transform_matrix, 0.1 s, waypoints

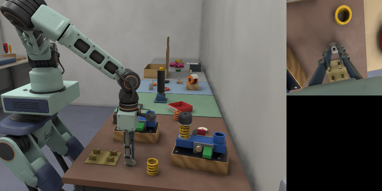R 433 -189 28, -1 0 -100, 1 -100 0, 23. Base. Camera 603 -909 483, -16 94 -29, 99 16 -1
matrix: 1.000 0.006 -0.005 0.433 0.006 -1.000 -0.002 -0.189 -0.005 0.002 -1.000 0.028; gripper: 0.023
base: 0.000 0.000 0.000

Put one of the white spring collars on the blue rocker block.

matrix: 1.000 0.004 -0.004 0.425 0.004 -1.000 -0.006 -0.166 -0.004 0.006 -1.000 0.086; gripper: 0.016
